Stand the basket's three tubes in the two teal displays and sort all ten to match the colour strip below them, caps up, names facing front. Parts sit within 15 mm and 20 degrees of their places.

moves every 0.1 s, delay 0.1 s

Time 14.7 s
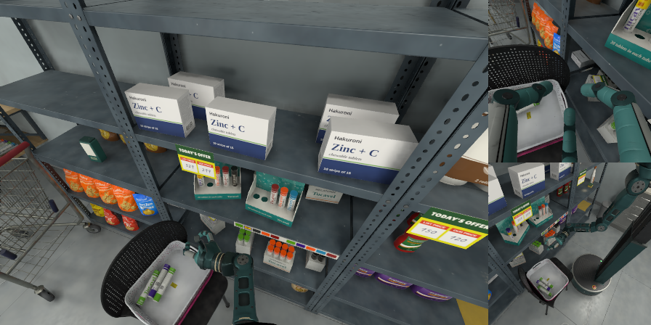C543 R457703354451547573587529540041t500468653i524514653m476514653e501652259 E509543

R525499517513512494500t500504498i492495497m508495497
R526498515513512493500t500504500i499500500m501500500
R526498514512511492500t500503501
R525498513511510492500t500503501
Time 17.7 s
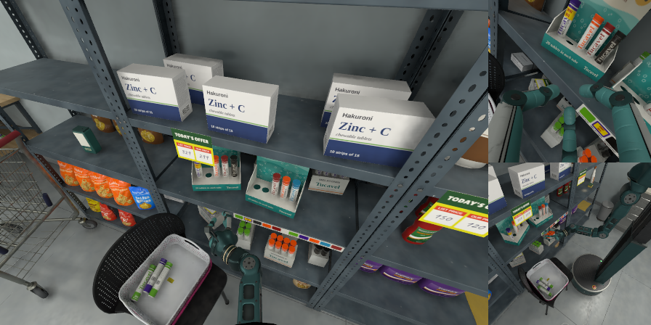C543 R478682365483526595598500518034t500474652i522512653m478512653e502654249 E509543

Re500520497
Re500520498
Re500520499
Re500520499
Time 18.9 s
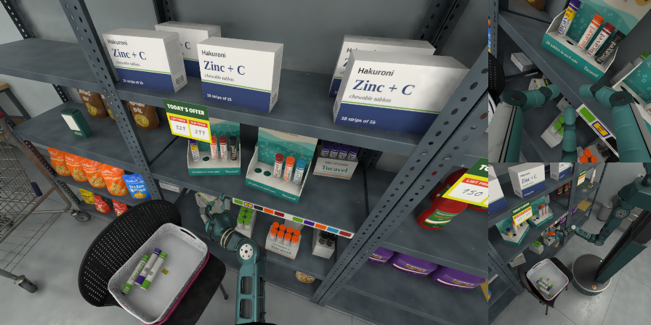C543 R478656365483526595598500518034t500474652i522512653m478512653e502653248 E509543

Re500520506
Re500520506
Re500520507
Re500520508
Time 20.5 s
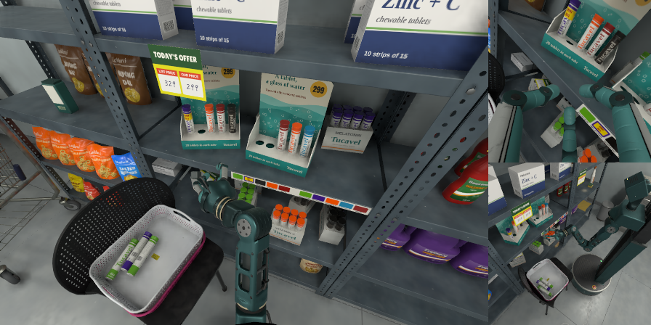C543 R478620365483526595598500518034t500474652i522512653m478512653e503649265 E509543

Re501515517
R500500500e501513515
Re501511513
Re501509512
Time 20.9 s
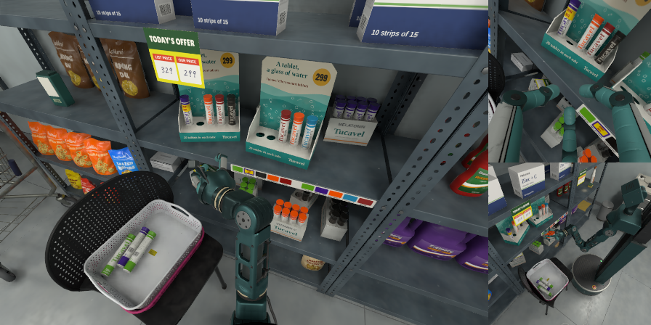C543 R478611365483526595598500518034t500474652i522512653m478512653e503647272 E509543

Re501508511
R500501500e501508510
Re501507510
Re500506509
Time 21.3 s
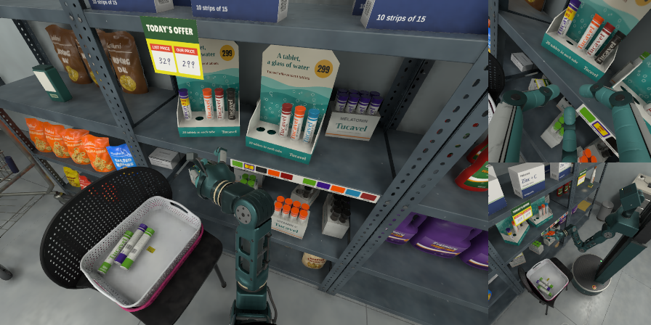C543 R478606365483526595598500518034t500474652i522512653m478512653e503646277 E509543

Re500505508
hold
Re500503505
R500501500
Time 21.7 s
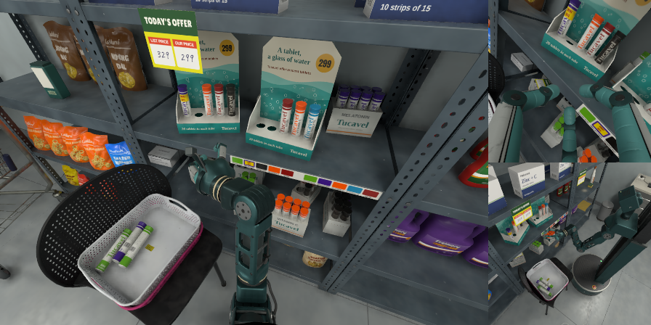C543 R478602365483526595598500518034t500474652i522512653m478512653e503645280 E509543

Re500503505
hold
hold
hold
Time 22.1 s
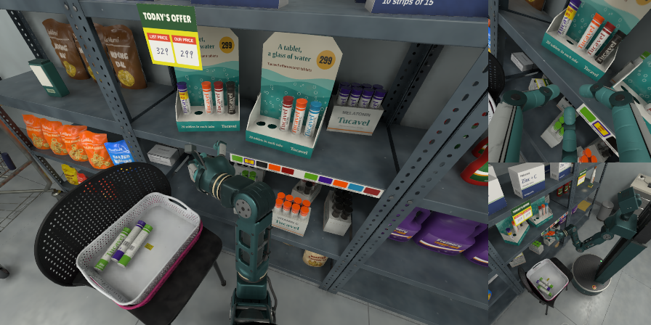C543 R478601365483526595598500518034t500474652i522512653m478512653e503644282 E509543

hold
R506498503501504500500
R512494506502508500500
R519491510503513499500
R523489512504516498500
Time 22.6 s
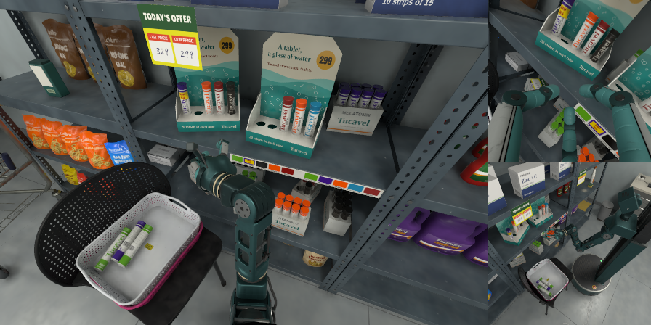C543 R480599367488524596599500512034t500474652i522512653m478512653e503644282 E509543

R525488513504518498500
R527488513504518498500
R526488513505518499500
R526488514505519499500
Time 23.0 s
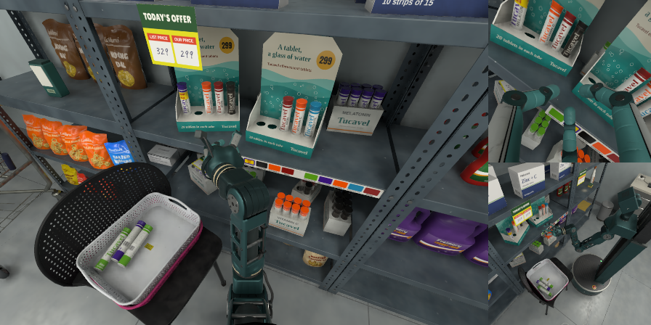C543 R492594372514519597599497487034t500474652i522512653m478512653e502642285 E509543

R526488514504519498500
R526488514504518498500
R526488514505518498500
R526488514505518498500
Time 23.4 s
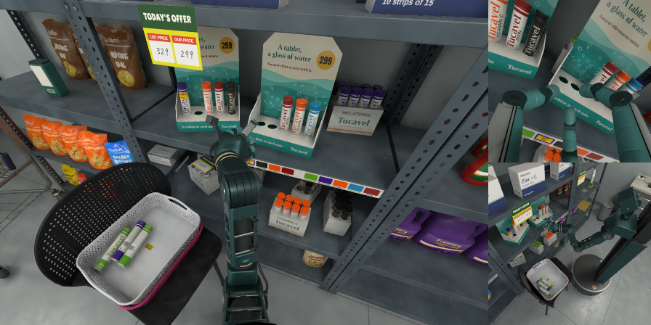C543 R506588379543511590590497457034t500475652i522513653m478512653e498639289 E509543

R526488514505518498500
R526488514504518499500
R526489514504517499500
R524489513504516498500
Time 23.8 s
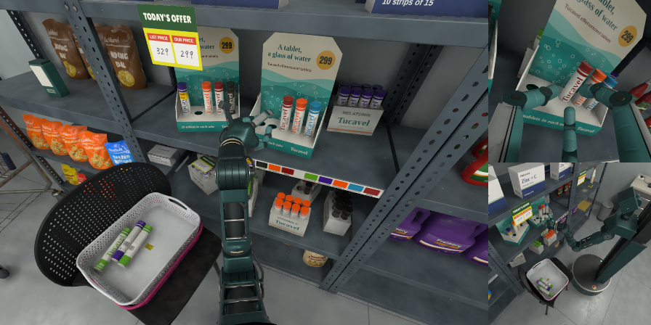C543 R516583384563505577578498437034t500475652i522513653m478512653e497636293 E509543

R519492510503513498500
R513494507502509499500
R507497503502505500500
R502499501
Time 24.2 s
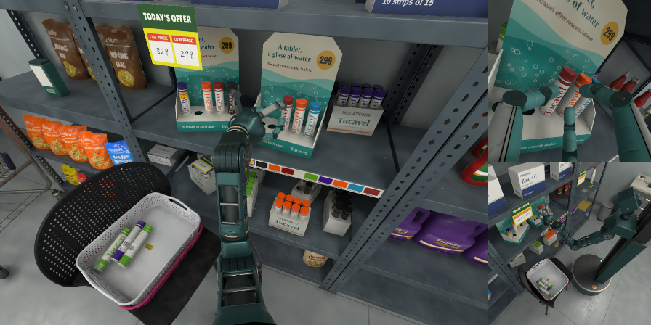C543 R526579388578500563563500422034t500475652i522513653m478512653e496632298 E509543

R500500500500500500500
hold
Rt500493500i497498500m504498500
hold
Rt500493500m504498500
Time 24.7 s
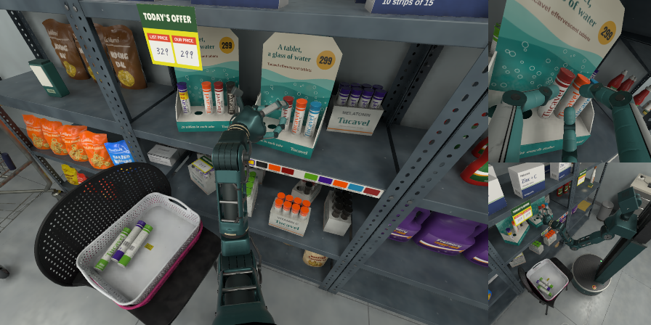C543 R526579388578500563563500422034t500471652i520512653m480512653e496632299 E509543

Rt500492500m504498500
Rt500492500
hold
hold
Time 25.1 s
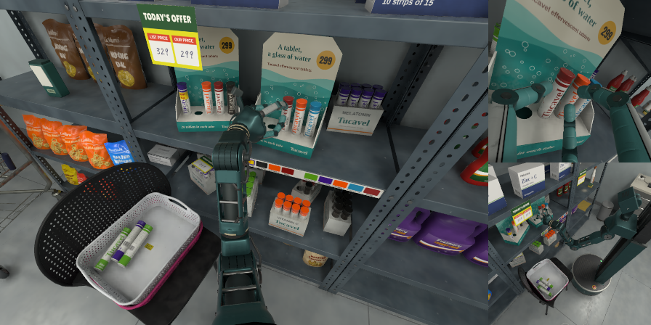C543 R526579388578500563563500422036t500462652i519511653m484509653e496632299 E509543

hold
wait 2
R507500505
R513500511499499500500
R515500512
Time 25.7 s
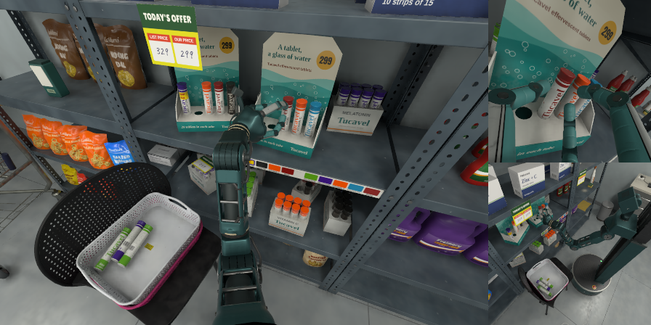C543 R528579390578500563563500422037t500460652i519511653m485509653e498631300 E509543

R513501511
R511501509
R510500507
R506500505
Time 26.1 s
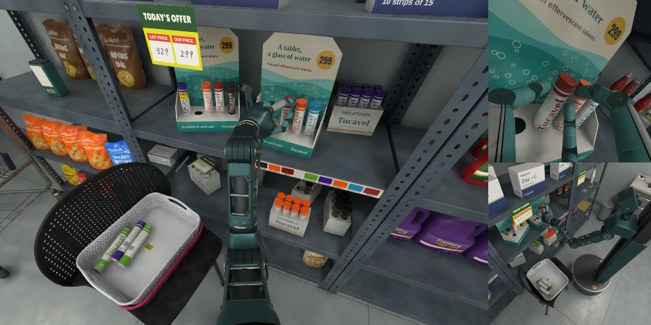C543 R533579394577501563563500423037t500460652i519511653m485509653e500629301 E509543

hold
hold
hold
Rt500504502i496498500m503498500
Rt500505501
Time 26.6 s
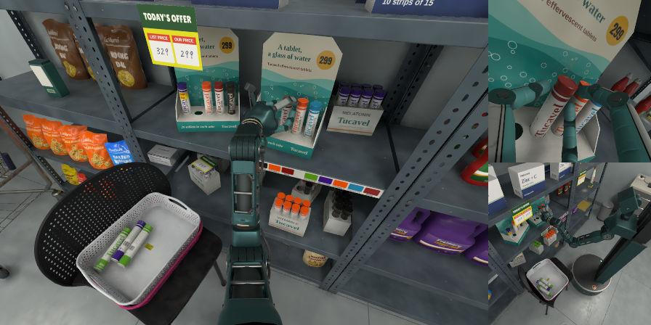C543 R534579395577501563563500423037t500460652i519511653m485509653e501629302 E509543

Rt500506501i496498500m504498500
Rt500506501m503498500
Rt500506501m504498499
Rt500506501i498499499m505497498
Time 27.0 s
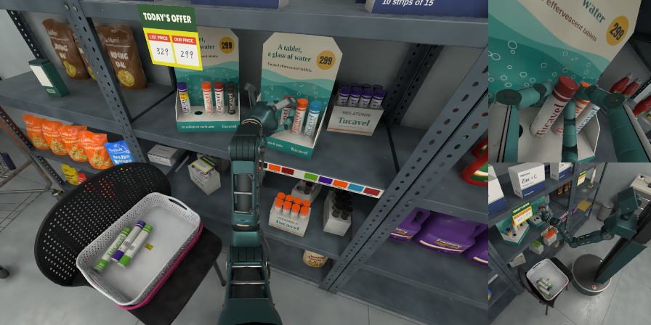C543 R534579395577501563563500423028t500465655i515509653m487507653e501629302 E509543

Rt500506501i497498499m506496498
Ri496497499m507496497
Rt500507500i495497498m507496496
Rt500509499m506496497
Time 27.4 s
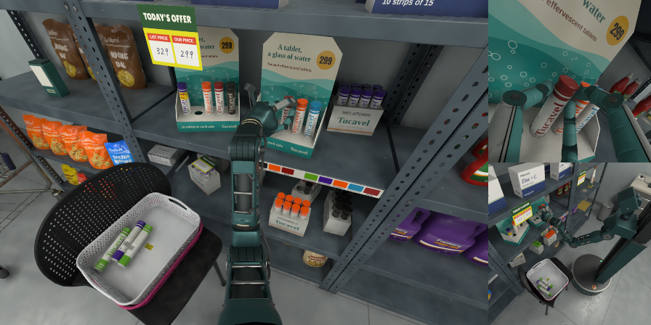C543 R534579395577501563563500423026t500465657i514508653m489507653e501629302 E509543

hold
hold
R498498496503500498500
R496497493507500495500
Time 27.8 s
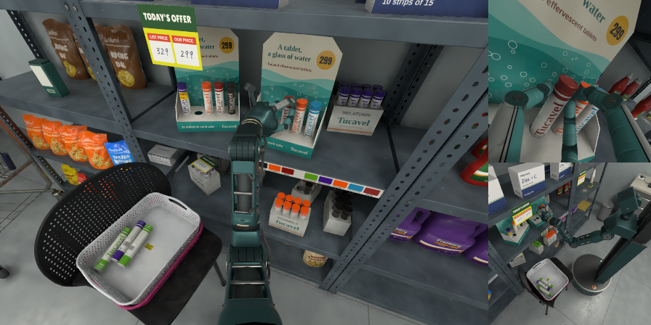C543 R534579395577501563563500423025t500466658i513507652m489506653e501629302 E509543

R494496490510500493500
R493493489511500494500
R494482489509501496500
R494472492505500497500
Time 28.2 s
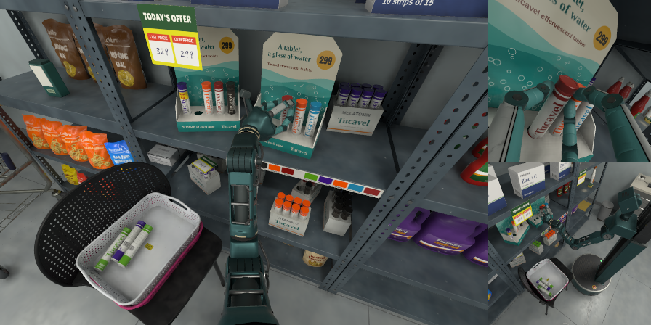C543 R532577391577486563564504423025t500466658i513507652m489506653e500634296 E509543

R484473499503498498500
R472480508501495498500
R463490516500493498500
R462497519500493498500
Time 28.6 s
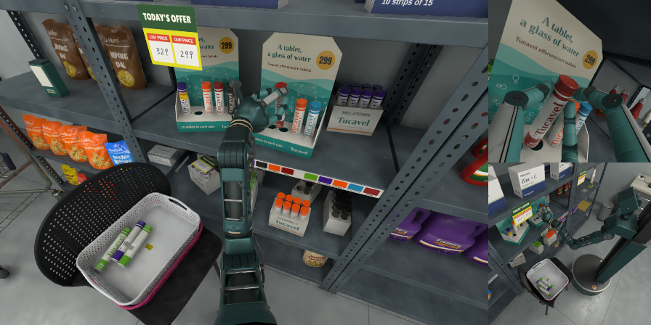C543 R523566392573480565567506426025t500466658i513507652m489506653e495630301 E509543

R473505515500494499500
R487509509
R496508504
R499503501
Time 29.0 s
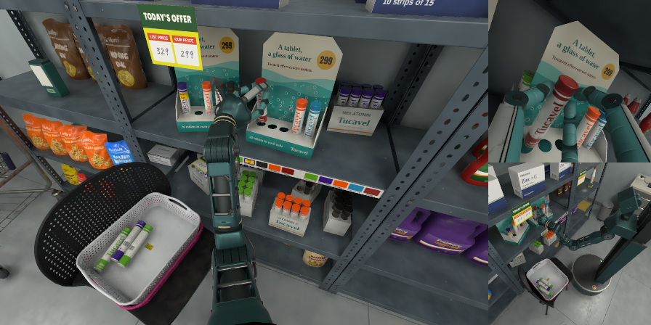C543 R513568398569480570572505431025t500466658i513507652m489506653e492629300 E509543

hold
hold
hold
R500500501
R500500502500500501500
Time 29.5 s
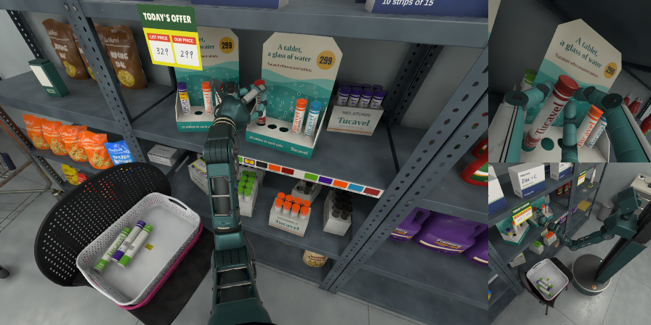C543 R513569398569479570572505431025t500466658i513507652m489506653e493630300 E509543

R500501501
R500503500
R501504500
R501503501
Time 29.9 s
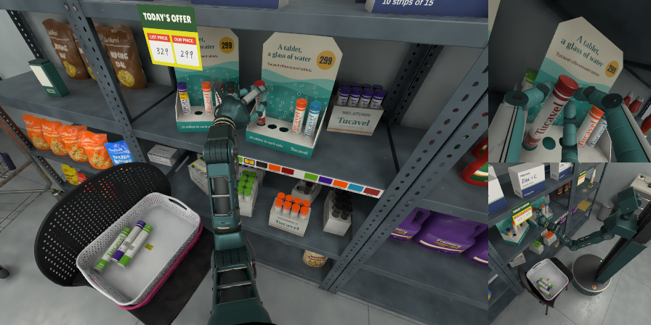C543 R513570398569480570572506431025t500466658i513507652m489506653e493630300 E509543

R500502500
R499502499
R499502498
R500505499
